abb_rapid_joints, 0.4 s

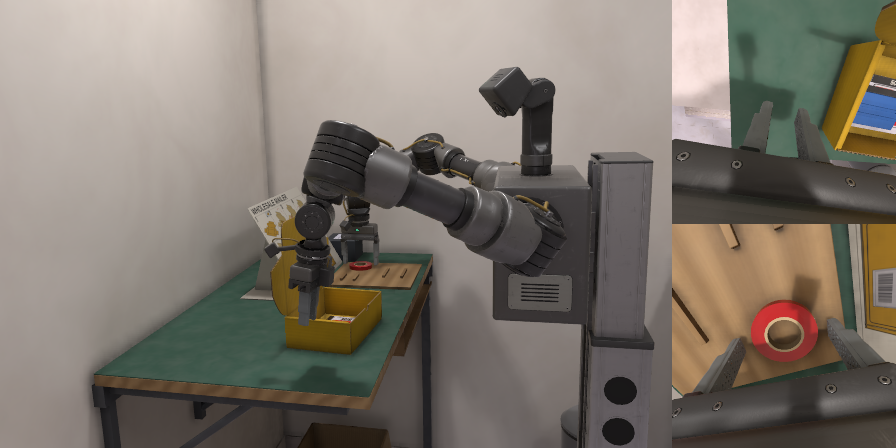R joints 112 46 -135 68 -69 24 26, 571 -532 33, 0 0 -100, 100 -9 0, 94. L joints 123 33 -117 118 -68 13 -14, 499 234 118, 14 -2 -99, -10 -99 0, 27. Torso joints 656. Base. Camera 97 1395 553, 27 -94 -20, -96 -27 -4
T_ROB_R: MoveAbsJ [112.3,46.0,-135.1,68.2,-68.8,24.5,25.8], vmax, fine, tool0;
T_ROB_R: g_MoveTo 93.8;
T_ROB_L: MoveAbsJ [123.0,33.4,-117.2,118.0,-68.0,12.7,-13.7], vmax, fine, tool0;
T_ROB_L: g_MoveTo 26.9;
Set_torso [655.8];
Set_base [0.0,0.0,0.0];

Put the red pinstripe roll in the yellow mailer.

T_ROB_R: MoveAbsJ [110.9,46.3,-134.8,68.1,-67.7,23.8,26.0], vmax, fine, tool0;
Set_base [-0.1,0.0,0.0];
